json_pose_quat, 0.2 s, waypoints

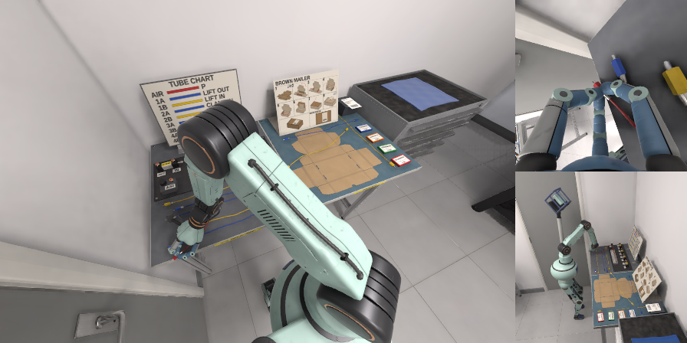R 270 414 15, -31 67 -67, 28 -61 -74, 0, tips 0 -4 140, 10 2 143, -10 2 143. Base. Head -20 53. Camera 38 185 709, 56 -21 -80, -34 -94 0
{"arm": {"position": [0.270, 0.414, 0.015], "rotation": [0.396, -0.893, -0.194, 0.089], "gripper": 0.000, "thumb": [0.000, -0.004, 0.140], "index": [0.010, 0.002, 0.143], "middle": [-0.010, 0.002, 0.143]}, "base": [0.000, 0.000, 0.000], "head": [-0.350, 0.926]}

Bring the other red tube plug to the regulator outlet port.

{"arm": {"position": [0.270, 0.414, 0.020], "gripper": 0.028, "thumb": [0.000, 0.013, 0.127], "index": [-0.022, -0.013, 0.114], "middle": [0.023, -0.013, 0.113]}}
